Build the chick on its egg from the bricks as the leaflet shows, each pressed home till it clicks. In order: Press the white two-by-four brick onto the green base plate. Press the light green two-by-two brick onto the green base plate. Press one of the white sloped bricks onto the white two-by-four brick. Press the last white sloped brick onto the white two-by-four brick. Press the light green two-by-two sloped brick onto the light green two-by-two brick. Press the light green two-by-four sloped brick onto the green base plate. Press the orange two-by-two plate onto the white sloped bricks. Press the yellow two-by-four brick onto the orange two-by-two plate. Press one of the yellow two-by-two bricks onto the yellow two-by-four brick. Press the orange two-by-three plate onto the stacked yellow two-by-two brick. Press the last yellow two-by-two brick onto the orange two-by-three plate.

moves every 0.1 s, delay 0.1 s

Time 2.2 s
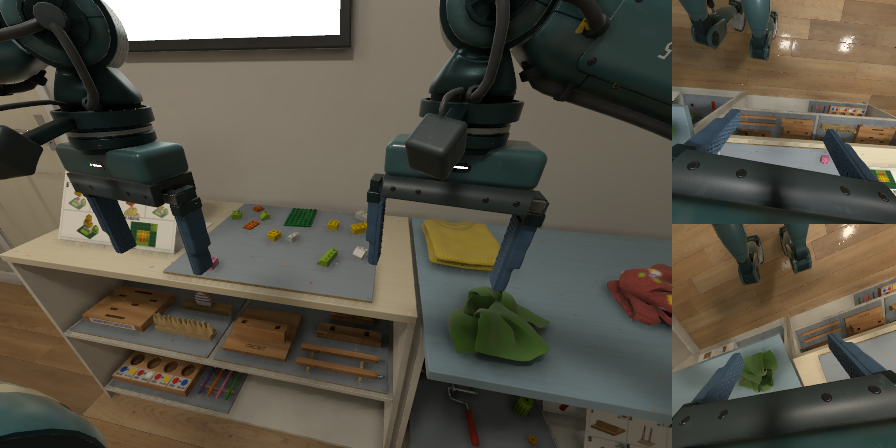C529 R527543305499600500406499534110e591514276 L450545311500600499406500534110e387506276 E520529

hold
B502501503
B505504509
B511508519
B517512528
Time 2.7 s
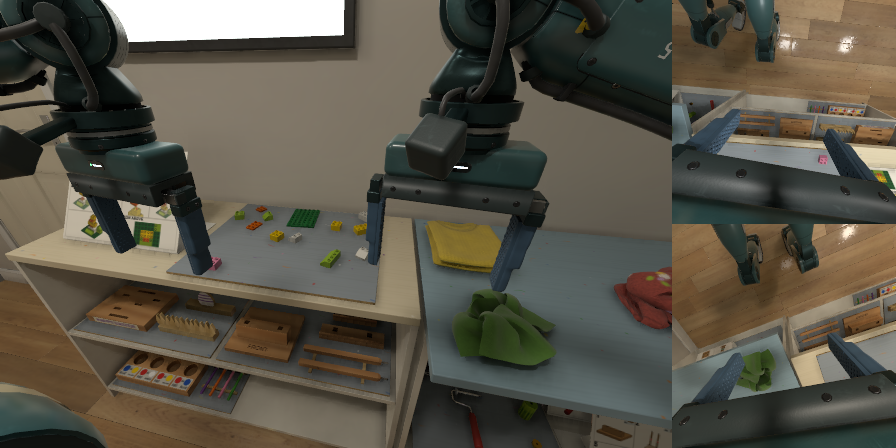C529 R527543305499600501406499534110e591514275 L450545311500600499406500534110e387506277 E520529

B523516538
B527520546
B531523555
B535526561
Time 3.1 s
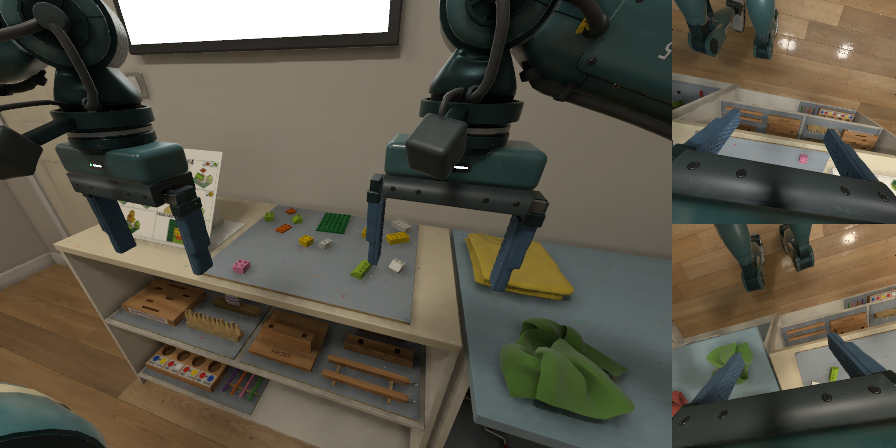C529 R527543305499600501406499534110e592514272 L450545311500600499406500534110e388506277 E520529

B539530568
B542533573
B544534578
B545535580
